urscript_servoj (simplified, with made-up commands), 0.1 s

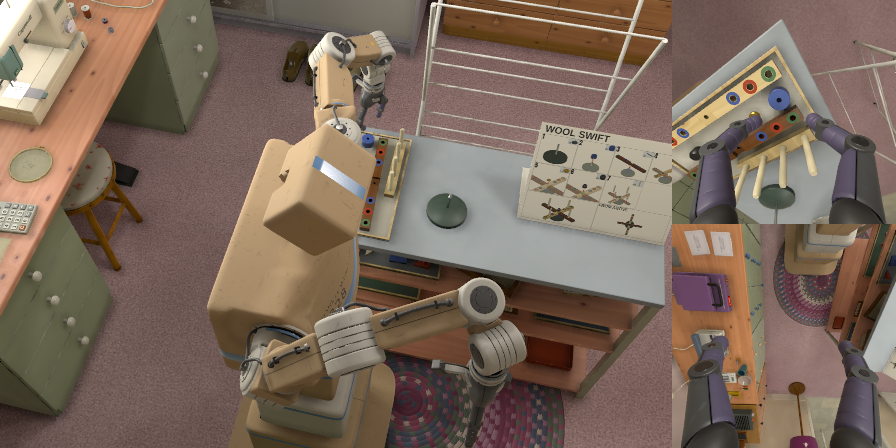R joints 155 4 -145 71 -84 72 37, 389 -242 554, 3 0 -100, 0 100 0, 126, tips 0 -74 146, 0 74 147. L joints 92 112 -125 66 -59 12 -72, 19 722 112, 0 0 -100, 50 86 0, 51, tips 0 34 146, 0 -34 146. Torso joints 612. Base. Camera 247 -703 1793, -12 52 -84, 97 23 0
right: servoj([2.7060, 0.0758, -2.5387, 1.2476, -1.4623, 1.2550, 0.6382])
right: rq_move(0)
right: set_thumb([0.000, -0.074, 0.146])
right: set_index([0.000, 0.074, 0.147])
left: servoj([1.5984, 1.9495, -2.1779, 1.1585, -1.0211, 0.2141, -1.2531])
left: rq_move(151)
left: set_thumb([0.000, 0.034, 0.146])
left: set_index([0.000, -0.034, 0.146])
set_torso([0.612])
set_base([0.000, 0.000, 0.0000])

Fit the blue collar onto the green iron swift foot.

right: servoj([2.7050, 0.0757, -2.5378, 1.2459, -1.4654, 1.2542, 0.6355])
left: servoj([1.7573, 1.9317, -2.4256, 1.0838, -0.9190, 0.2400, -1.2635])
left: rq_move(152)
left: set_index([0.000, -0.034, 0.147])
set_base([0.000, 0.000, 0.0002])
